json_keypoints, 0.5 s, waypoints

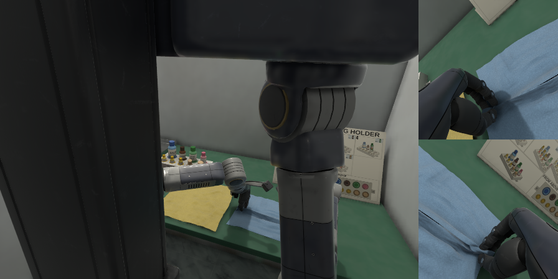R 401 -306 18, 1 0 -100, 100 -4 1, 1, tips 14 32 123, 20 47 125, 5 48 124, -10 43 56, -22 42 51. L 416 -96 16, 1 0 -100, -100 5 -1, 1, tips 15 -40 122, 24 -56 125, 5 -55 124, -10 -43 56, -22 -42 51. Base. Camera -259 -185 541, 88 30 -36, 33 -94 3
{"right": {"points": [399.6, -305.9, 138.1, 390.5, -305.7, 18.0, 411.2, -306.6, 18.2], "thumb": [14.1, 32.0, 123.4], "index": [19.8, 47.4, 124.5], "middle": [4.5, 48.1, 123.5], "ring": [-9.8, 43.3, 55.7], "little": [-21.7, 41.6, 51.1]}, "left": {"points": [414.4, -95.5, 135.9, 405.2, -95.2, 15.8, 425.9, -96.2, 16.1], "thumb": [15.4, -40.1, 122.4], "index": [24.3, -56.4, 124.7], "middle": [5.2, -55.2, 123.6], "ring": [-10.2, -43.0, 55.8], "little": [-22.0, -41.9, 51.1]}, "base": [0.0, 0.0, 0.000]}

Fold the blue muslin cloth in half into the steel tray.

{"right": {"points": [399.4, -305.8, 158.7, 390.9, -305.8, 38.6, 410.9, -306.6, 38.8], "thumb": [17.2, 52.9, 116.4], "index": [19.4, 35.9, 119.2], "middle": [5.5, 40.0, 119.5], "ring": [-9.9, 43.6, 55.5], "little": [-21.3, 41.6, 51.1]}, "left": {"points": [413.9, -95.7, 157.3, 405.2, -95.4, 37.2, 425.1, -96.4, 37.4], "thumb": [17.5, -57.1, 115.4], "index": [21.3, -47.2, 121.0], "middle": [5.1, -47.6, 119.8], "ring": [-10.3, -43.1, 55.3], "little": [-21.6, -41.7, 51.6]}, "base": [0.1, 0.2, 0.000]}
